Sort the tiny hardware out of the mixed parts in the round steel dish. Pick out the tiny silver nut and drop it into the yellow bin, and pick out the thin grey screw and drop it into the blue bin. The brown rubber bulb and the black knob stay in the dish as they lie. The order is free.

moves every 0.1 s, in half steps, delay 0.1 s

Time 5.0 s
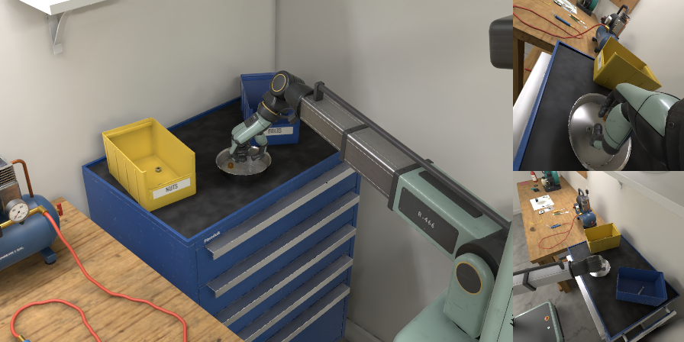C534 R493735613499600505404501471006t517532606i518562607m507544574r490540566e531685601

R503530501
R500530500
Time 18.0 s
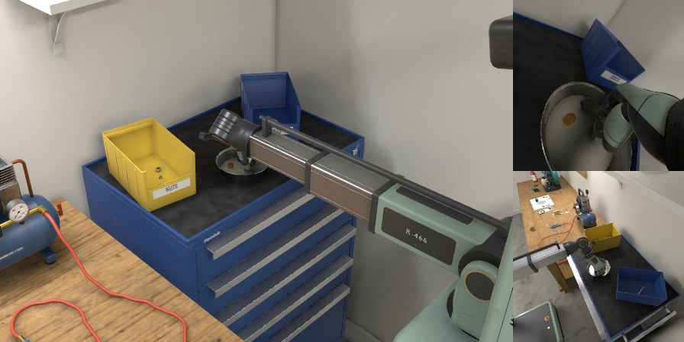C534 R496742618514599505544490589000t517538606i519552608m506543574r490540566e498694572

R501502502t500504500
Rt500500499i500498499
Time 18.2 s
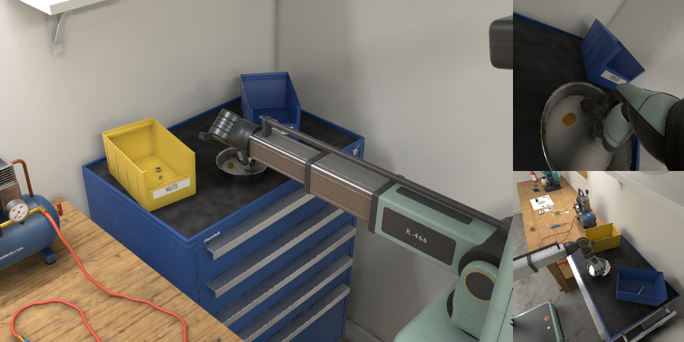C534 R496742618514599505544490589000t517539607i520552608m506543574r490540566e498694572

R501502502t500501498i500497498m500500498r500500498
Rm500500497r500500497
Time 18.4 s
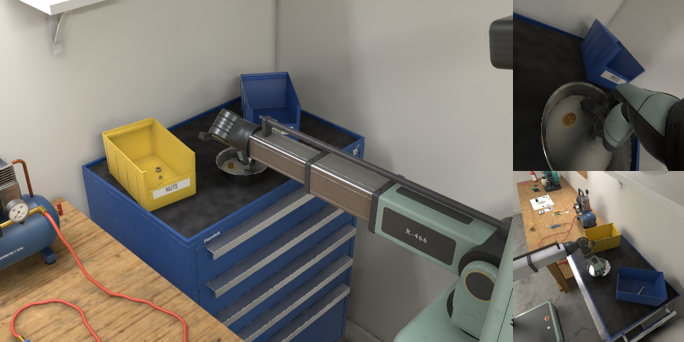C534 R496742618514599505544490589000t517539606i519552608m506543574r490540566e498694572

Rm500500497
Rm500500497r500500497
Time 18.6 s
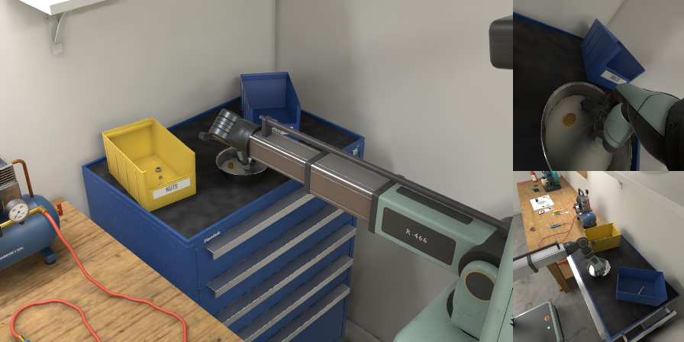C534 R496742618514599505544490589000t517538606i519552608m506543571r490540564e498694572

hold
hold
R500492500m500500499r500501499
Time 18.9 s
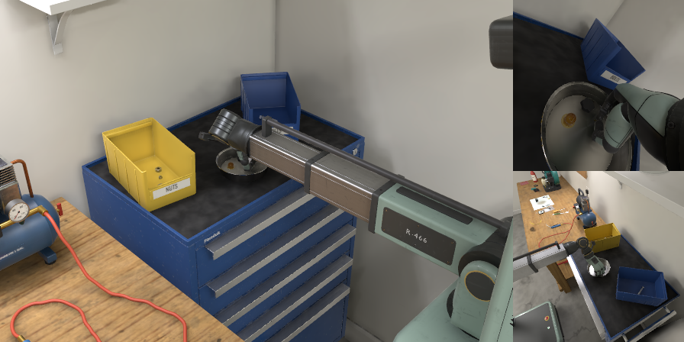C534 R496742618514599505544490589000t517538606i519552608m506543569r490540562e498694572

R500486500
R500478500
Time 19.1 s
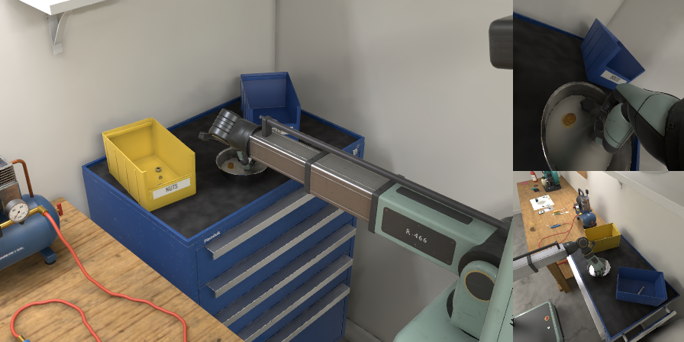C534 R496741618514599505544490589000t517538606i519551608m506543569r490541561e498693572

R501474502
R501468502
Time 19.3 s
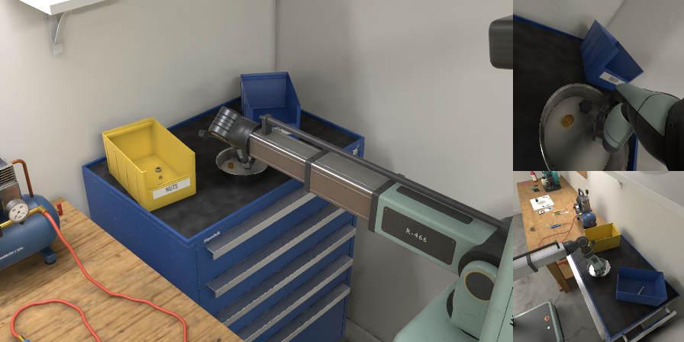C534 R496739618514599505544490589000t517538606i519551608m506543569r490541561e498692572

R501466502
R500472500
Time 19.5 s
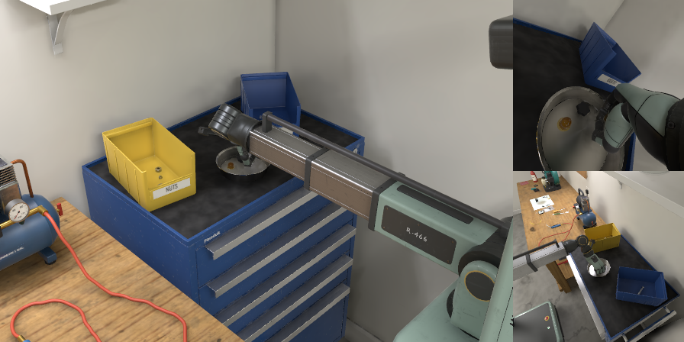C534 R496737618514599505544490589000t517538606i519551608m506543569r490541561e498689572

hold
hold
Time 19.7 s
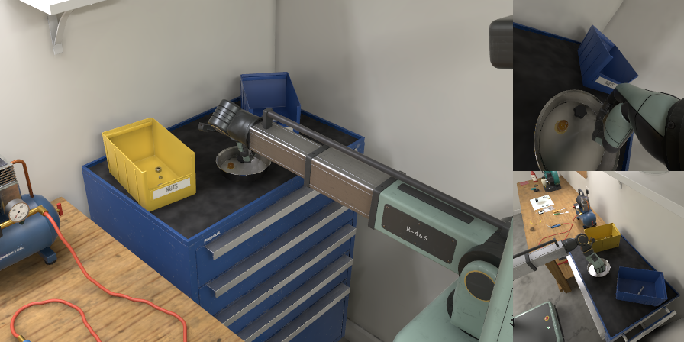C534 R496735618514599505544490589000t517538606i519551608m506543569r490541561e498688572

hold
hold
R501488502
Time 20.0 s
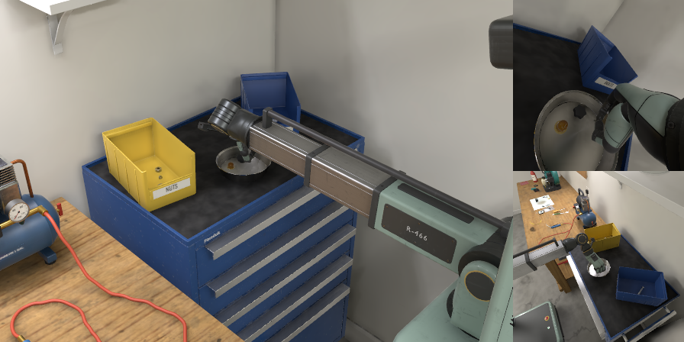C534 R496735618514599505544490589000t517538606i519551608m506543569r490541561e498688572

R501472502
R501442502
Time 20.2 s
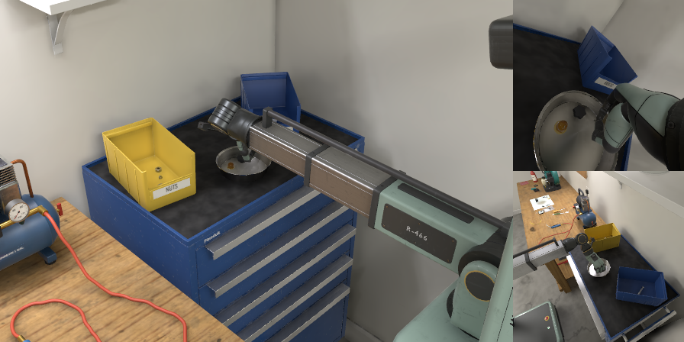C534 R496733618514599505544490589000t517538606i519551608m506543569r490541561e498687572

R502416506
R503392518
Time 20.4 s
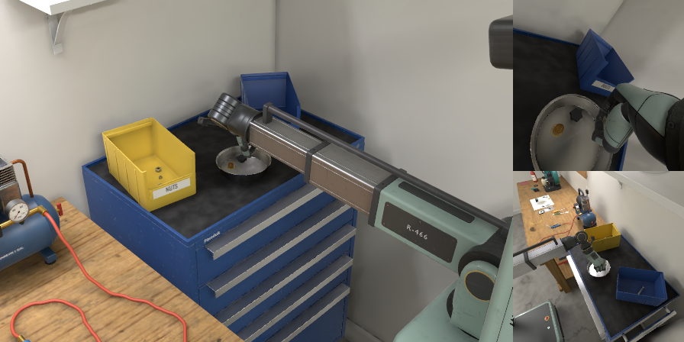C534 R496728618514599505544490589000t517538606i519551608m506543569r490541561e498682573

R506384536
R513392568501496502500
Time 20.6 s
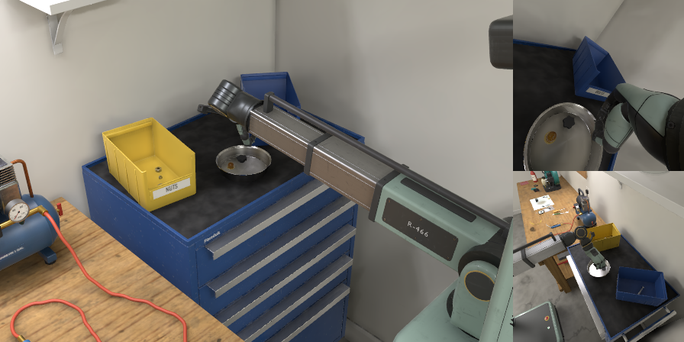C534 R496718620513599505544490589000t517538606i519551608m506543569r490541561e498673575

R519410598500490504500
R525438624500486506500
